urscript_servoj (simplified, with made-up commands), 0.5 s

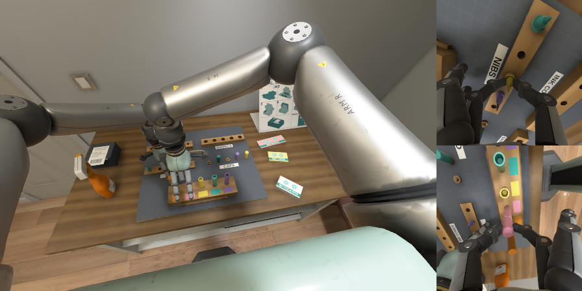R joints 106 -1 -111 98 -68 16 12, 434 61 185, -5 -1 -100, -100 5 5, 12, tips 0 -19 144, 23 91 139, 0 12 146, -23 91 139. L joints 94 20 -125 78 -58 13 -9, 577 155 58, -5 -2 -100, 94 35 -6, 7, tips 0 13 144, 23 -77 145, 0 -11 146, -23 -78 145. Torso joints 841. Base. Camera 131 -12 713, 62 -11 -78, -17 -98 0
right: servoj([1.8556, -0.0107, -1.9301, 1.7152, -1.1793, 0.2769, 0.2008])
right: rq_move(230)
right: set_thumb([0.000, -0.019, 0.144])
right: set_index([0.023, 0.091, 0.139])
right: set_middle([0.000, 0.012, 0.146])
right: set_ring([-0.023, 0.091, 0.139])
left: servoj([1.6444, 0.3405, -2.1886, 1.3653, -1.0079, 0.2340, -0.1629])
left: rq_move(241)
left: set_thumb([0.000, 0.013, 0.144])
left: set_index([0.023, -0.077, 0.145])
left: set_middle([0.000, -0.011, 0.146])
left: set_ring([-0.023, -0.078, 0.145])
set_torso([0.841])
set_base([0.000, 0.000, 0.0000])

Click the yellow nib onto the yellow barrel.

right: servoj([1.8391, -0.0121, -1.9394, 1.7189, -1.1718, 0.2591, 0.2050])
right: rq_move(224)
right: set_thumb([0.000, -0.020, 0.144])
right: set_middle([0.000, 0.013, 0.146])
right: set_ring([-0.023, 0.091, 0.138])
left: servoj([1.6439, 0.3401, -2.1888, 1.3643, -1.0077, 0.2343, -0.1633])
left: rq_move(255)
left: set_thumb([0.000, 0.001, 0.138])
left: set_index([0.023, -0.078, 0.145])
left: set_middle([0.000, 0.009, 0.135])
set_base([0.000, 0.000, 0.0003])
